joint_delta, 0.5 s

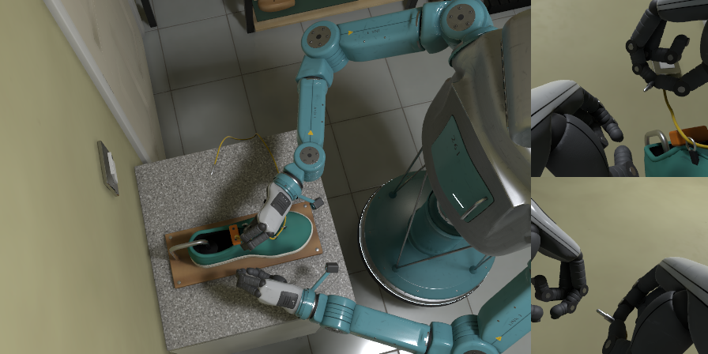R joints 68 28 -75 99 -25 -36 60, 635 -1 177, 84 19 -50, 31 60 74, 0, tips 17 39 106, 19 52 108, 7 45 62. L joints 44 23 -46 80 37 7 31, 648 41 113, 54 -74 -40, -61 -2 -79, 1, tips 17 -36 106, 18 -59 108, 6 -44 74. Torso joints 302. Base. Camera 656 273 1400, -9 -30 -95, -94 33 -2

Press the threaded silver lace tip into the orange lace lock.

R548538446475451626419501t503517489i503484488m500500500 L500500498499500503501499t500499500i500500500m500500500
